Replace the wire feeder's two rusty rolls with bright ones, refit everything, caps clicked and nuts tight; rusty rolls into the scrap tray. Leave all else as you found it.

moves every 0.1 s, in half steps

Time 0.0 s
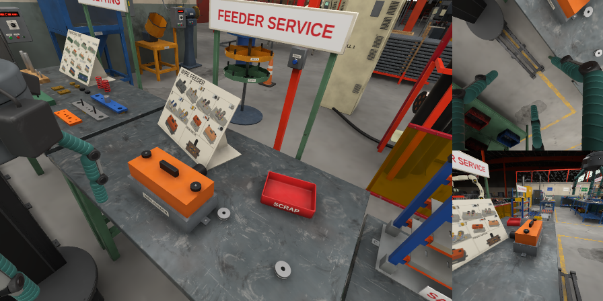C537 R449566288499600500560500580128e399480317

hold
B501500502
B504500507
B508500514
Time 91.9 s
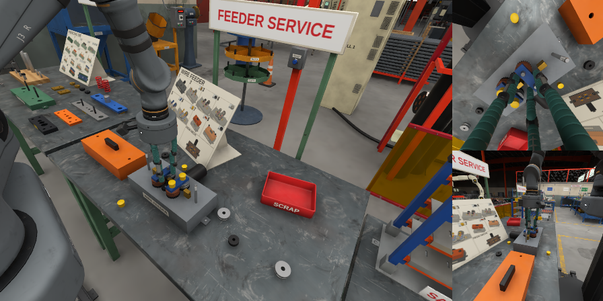C537 R460618374500600500420500560036e443491354

hold
hold
hold
hold
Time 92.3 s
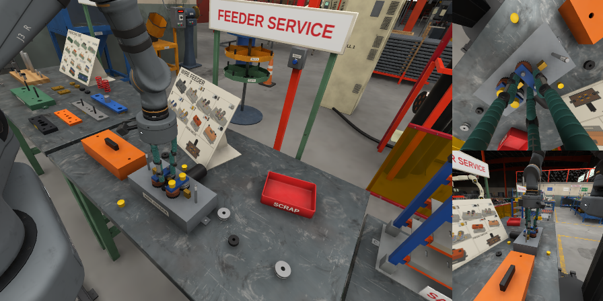C537 R460618374500600500420500560035e443491354

hold
R500490500
R499480498
R499468498500506500500
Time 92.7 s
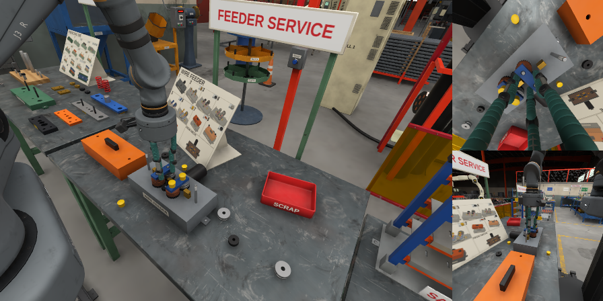C537 R460615374500600500421500561035e442489353

R496460498500514500500
R477454500500532500500
R457454502500550500500
R441462501498558501500
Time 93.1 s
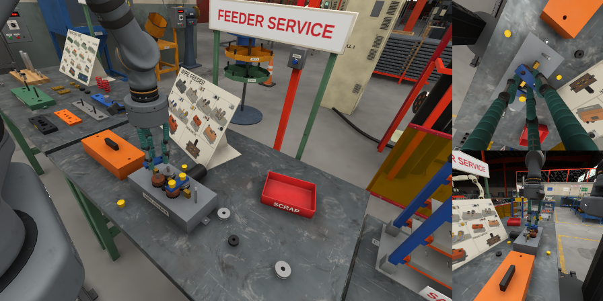C537 R454605374501600500441500581035e435483347

R431474501500560503500
R428492501501560502500
R428508501500560500500
R430522503500560500500
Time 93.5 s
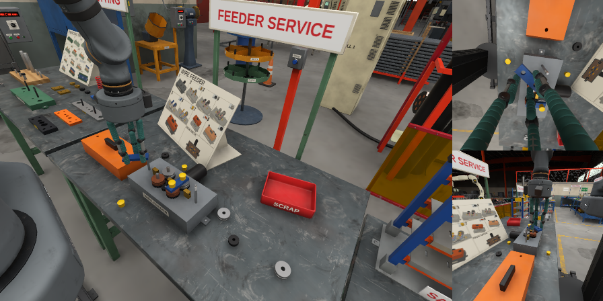C537 R438604374500600500483500599035e423481345

R432534503500560503500
R437542502501560502500e465528513
R441544501501560502500
R441544501500560500500
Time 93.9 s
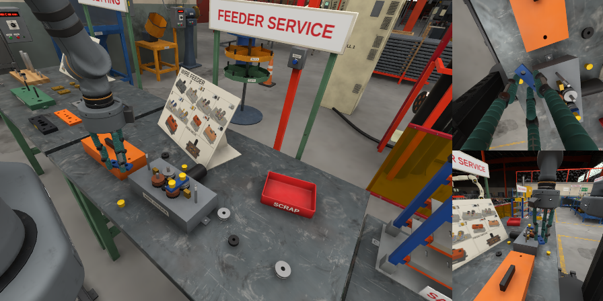C537 R424614374500600500528501596035e416487348

R444548502502558499500e472524533
R458558501503550500500e488534544
R477568502501540502500
R491574502501524502500
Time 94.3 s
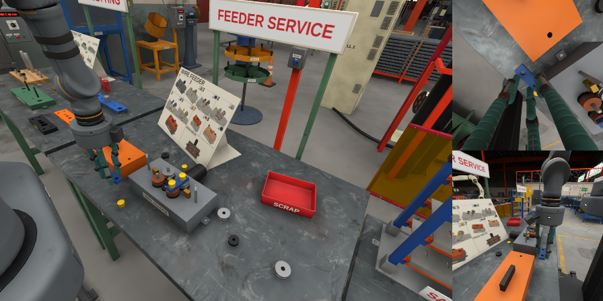C537 R417628375500600500559500581035e412495357

R497574500
R500558500
R500538500500500500500
R501518502
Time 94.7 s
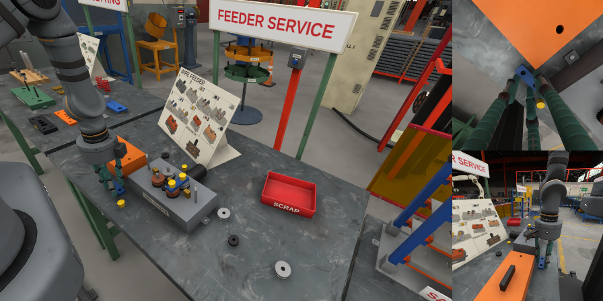C537 R416639375500600500560500580035e414506364

Re496504495
R500500500
hold
R500500500500500500515
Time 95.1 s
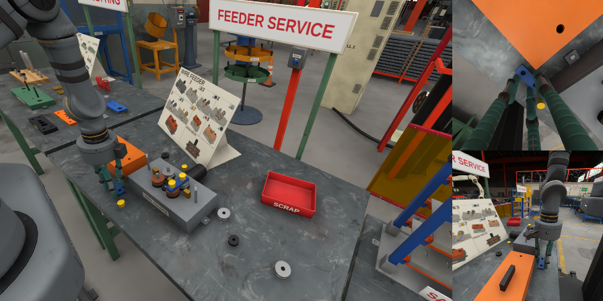C537 R416639375500600500560500580035e413507363

hold
hold
hold
hold
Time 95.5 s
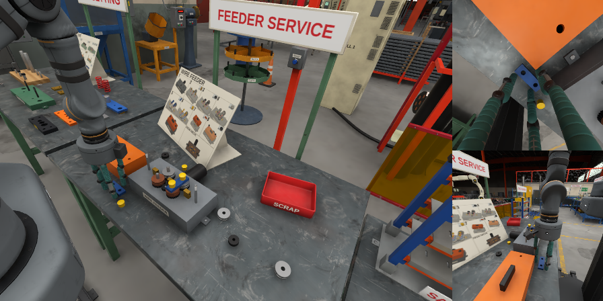C537 R416639375500600500560500580050e413507363

hold
R500496500
R500474500
R500450500500500500482
R500428500500494500500e493434470
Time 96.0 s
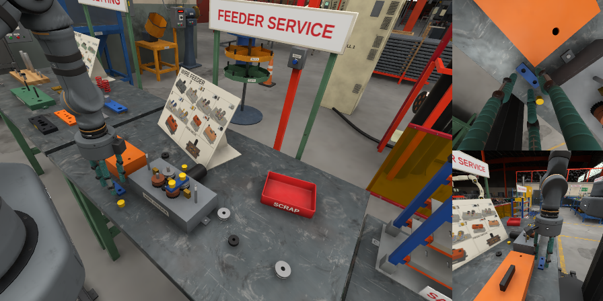C537 R416633375500600500560500580049e413502360

R506418498500486500500e498430467
R528430494500466500500
R552448486497448500500
R568462481497440500500
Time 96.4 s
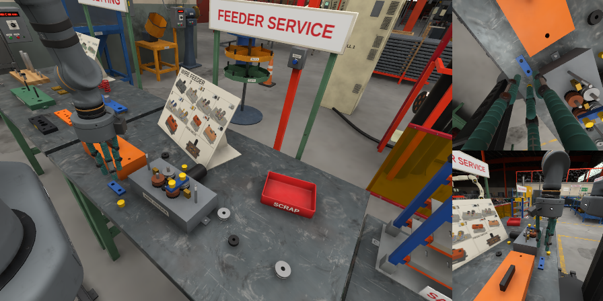C537 R422618373500600500540500592032e415489353

R574470480500438500500
R578474477500438500500e554478475
R579474479499438498500e549482476
R579476479497438500500e550484480
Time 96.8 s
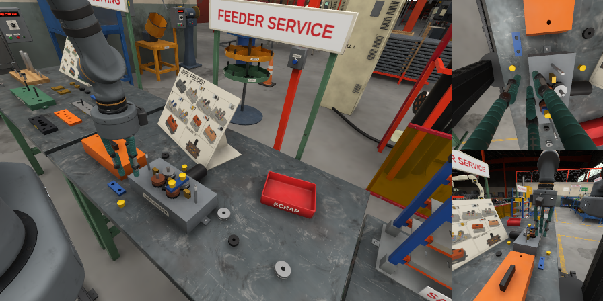C537 R439612369500600501494499600032e427483348

R579478479497438500500
R579482479499438498500
R579484479499438498500
R578486477499438498500
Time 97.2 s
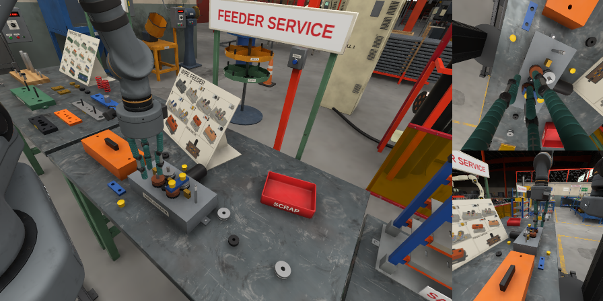C537 R456607364500600500449500586032e438480344

R574490480499440498500
R556508485500452500500
R534524492500466500500
R515530496499482498500
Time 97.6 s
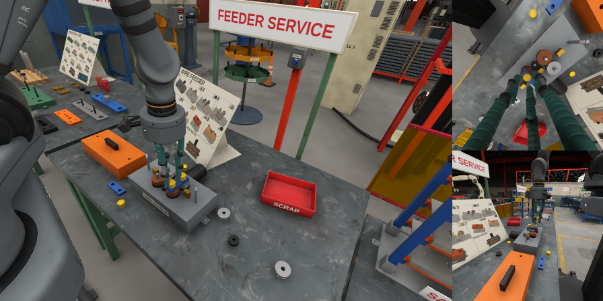C537 R468609361499600500422499562032e449481344

R503528500
R498526501
R500524500500502500477
R500514500
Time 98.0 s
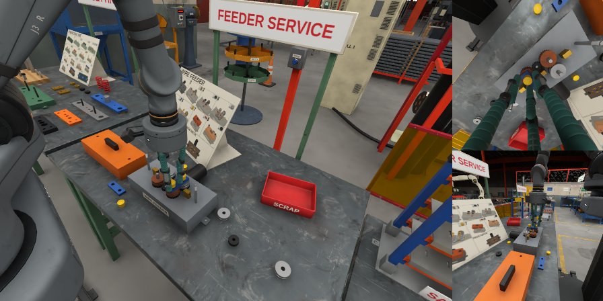C537 R469615361500600500420500560032e453485347

R500504500
hold
hold
hold
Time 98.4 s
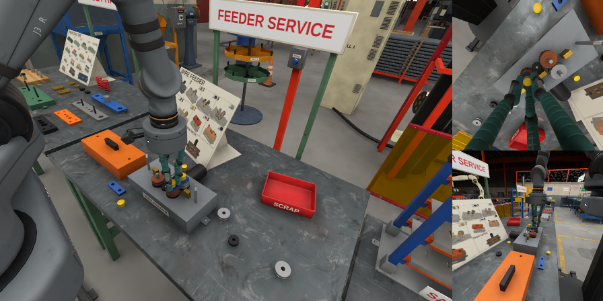C537 R468615361500600500420500561020e453486347

hold
hold
hold
hold
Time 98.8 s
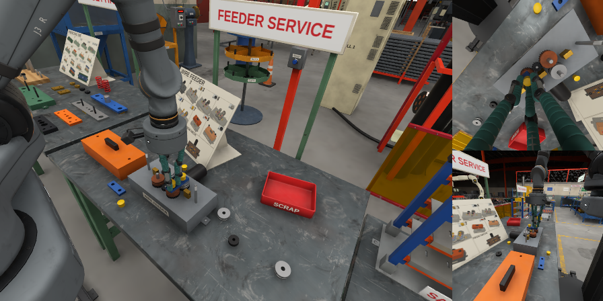C537 R468615361500600500420500560019e453486347

R502490499
R500480500
R497468500
R489466496
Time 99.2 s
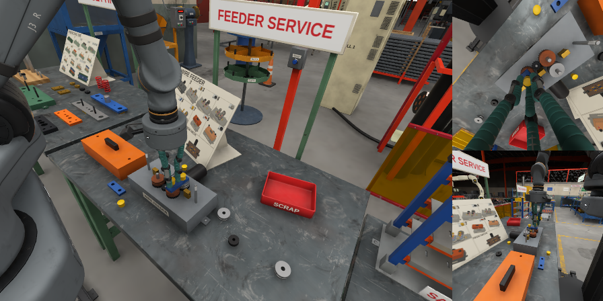C537 R468611361500600500420500561019e451483345

R460486487e461488484
R432514479e446502488
R419540475e453526500
R418558474e462538509
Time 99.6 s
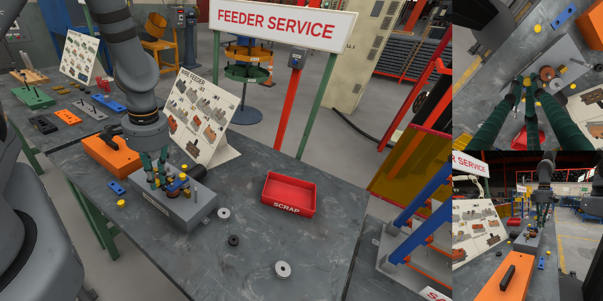C537 R456613357500600500420500561019e441484343

R426572478
R436578481
R448576484
R460570487
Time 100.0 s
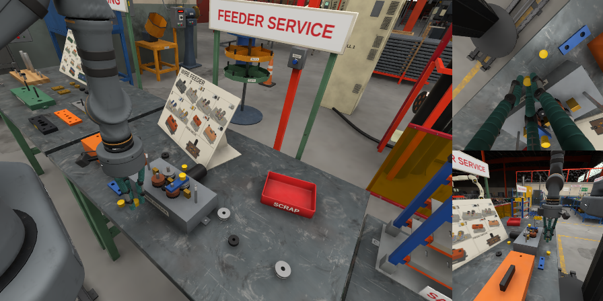C537 R443628353500600500420500561019e439497349

R478554494
R493536498
R500518500
hold
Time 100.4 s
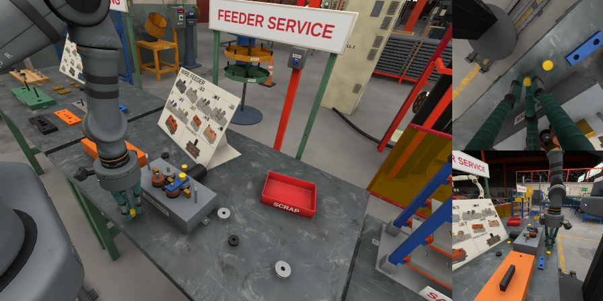C537 R439638351500600500421500561019e440505353

hold
R500500500500500500513
hold
hold
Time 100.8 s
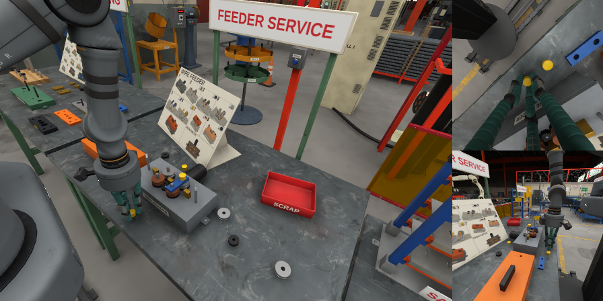C537 R439639351500600500421500561023e440505353

hold
Re485502486
hold
R500496500
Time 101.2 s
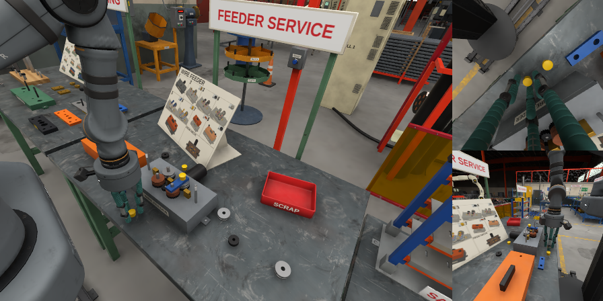C537 R439639351500600500420500561032e440505352

R500478500e488478484
R503458500e478458477
R512440503
R526430511e481440464
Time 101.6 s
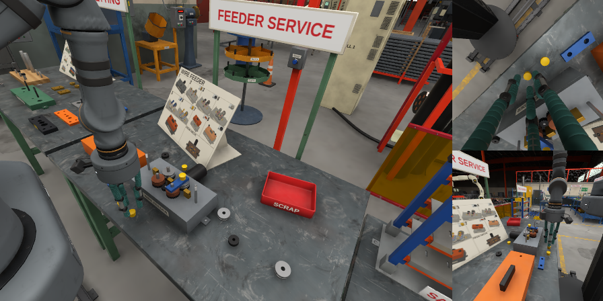C537 R440630352500600500420500561032e436497348

R544428522e484444462
R556432528
R567440533
R573448535500500500500
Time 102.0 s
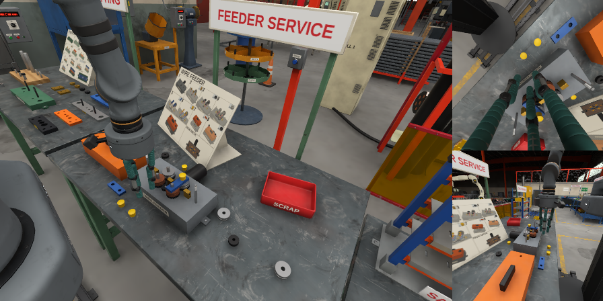C537 R451615357500600500420500561032e435486341

R579456539
R580464540
R577474537
R569486533
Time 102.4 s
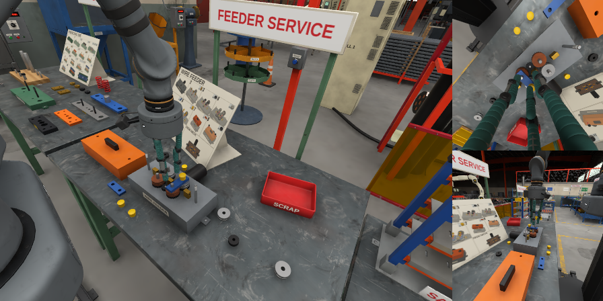C537 R468607366500600500420500561032e442485343

R548506524
R525522514
R509528506
R504528502
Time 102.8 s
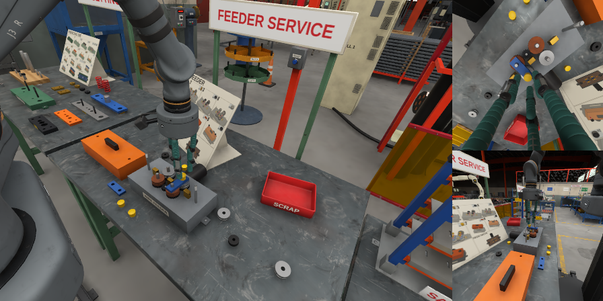C537 R475610369499600500420500561032e449488346

R500526500
R500524500
R500514500
hold
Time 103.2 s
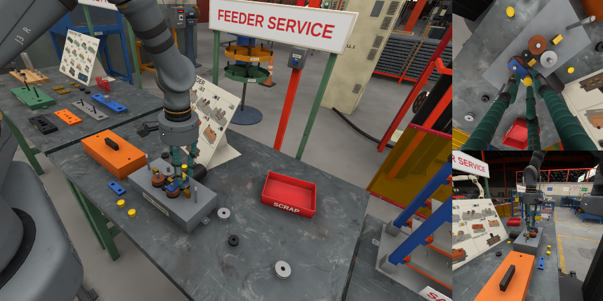C537 R475615369500600500420500561032e451491348

hold
R500500500500500500477
hold
R500500500
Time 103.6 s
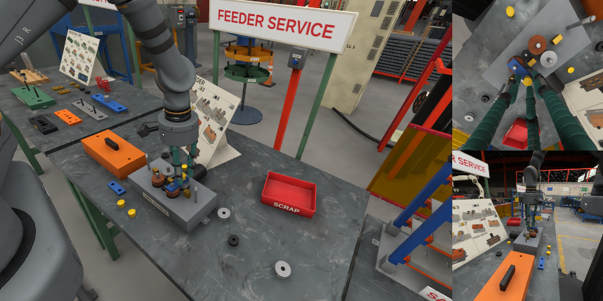C537 R475615369500600500420500561029e451491348

hold
hold
hold
hold
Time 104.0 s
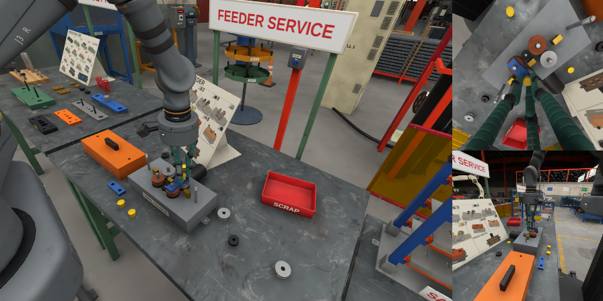C537 R475615369500600500420500561019e450491348

hold
hold
hold
R500490500
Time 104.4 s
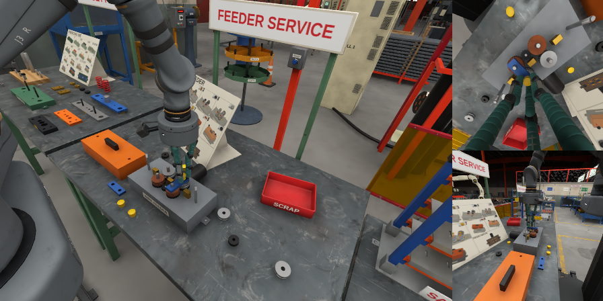C537 R475615369500600500420500561019e450491348

R502480499
R504470499
R512470506
R535492517
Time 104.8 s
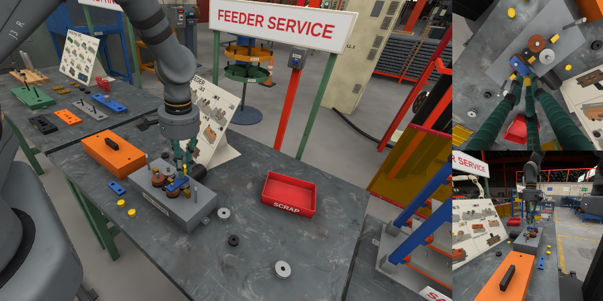C537 R476610369500600500421500561019e449488346

R559520526
R573546531
R577560533e564564529
R570570530
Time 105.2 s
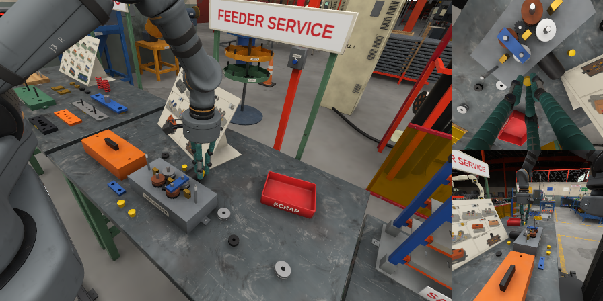C537 R491618376499600499421500561019e462498353

R560574527
R550572523
R538568517
R520554510
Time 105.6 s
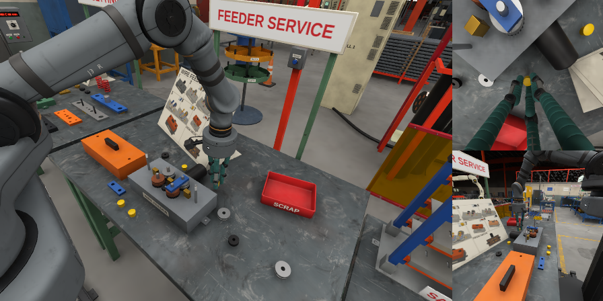C537 R502634380499600499420500560019e473513358

R505536504
R500518500
hold
hold
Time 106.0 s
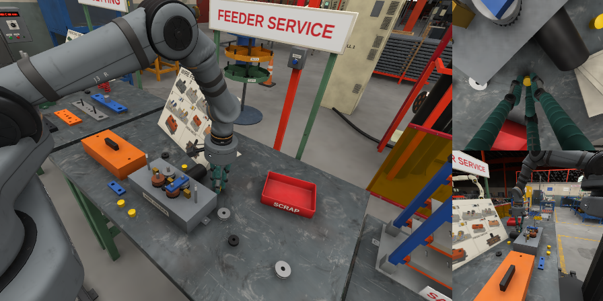C537 R503639381500600500420500561019e475517359

hold
R498500501500500500513
hold
hold
